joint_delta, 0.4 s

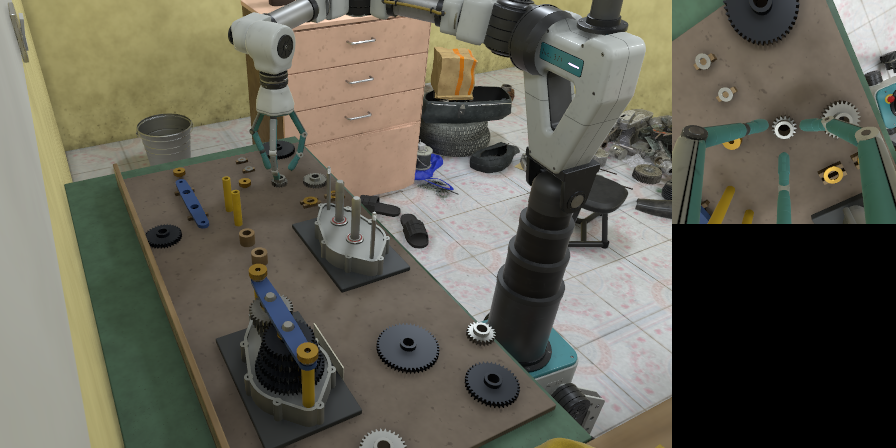R joints 101 57 -102 90 -86 85 87, 559 -294 904, 0 0 -100, -58 81 0, 47, tips 0 -29 199, 25 15 199, -26 15 199. Torso joints 315. Base. Camera 870 830 1563, -31 -76 -57, -93 37 1

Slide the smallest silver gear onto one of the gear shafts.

R491501497500494490500501t500500500i501501500m499500500
